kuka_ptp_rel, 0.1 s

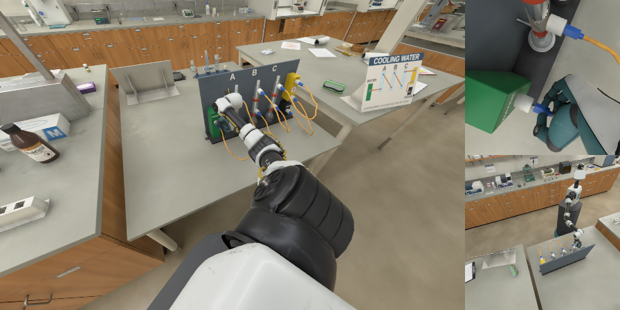R joints 28 47 63 44 -80 113, 500 -602 127, 63 41 -66, -34 -62 -71, 2, tips 17 35 105, 18 58 108, 6 45 63, -10 43 56, -22 42 51. Torso joints 371. Base. Head -55 49. Camera 44 -70 709, 36 -54 -76, -82 -57 2

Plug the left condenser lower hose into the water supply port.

PTP_REL {A1 0.98, A2 -0.32, A3 -1.02, A4 -0.51, A5 -0.07, A6 -0.59}
GRIP(0.0)
